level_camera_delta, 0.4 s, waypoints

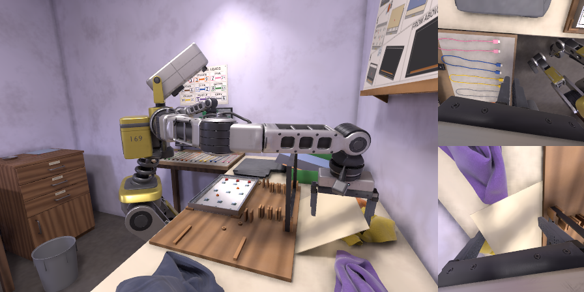R 299 294 505, 7 98 19, -92 -1 39, 110. L -47 207 1295, 0 100 0, -53 0 -85, 7. Base. Camera 401, -1 20 98, 100 4 0

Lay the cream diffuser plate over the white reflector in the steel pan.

R478471508501500501475 L500500500500500500501 B500500500
